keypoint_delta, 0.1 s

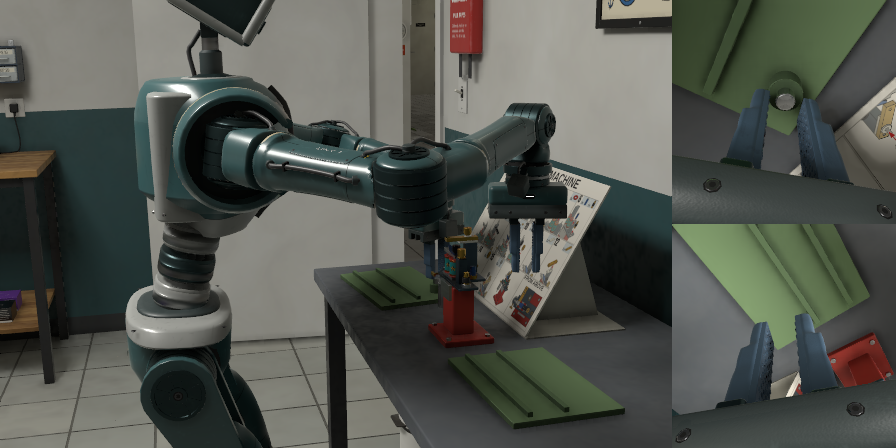R 276 340 1225, 0 100 -1, -99 0 14, 18. L 194 475 1666, 0 100 0, 82 0 57, 23. Base. Camera 1379, -1 22 98, 100 3 0

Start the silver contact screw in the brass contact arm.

R500500500 L500511500500499501501499499
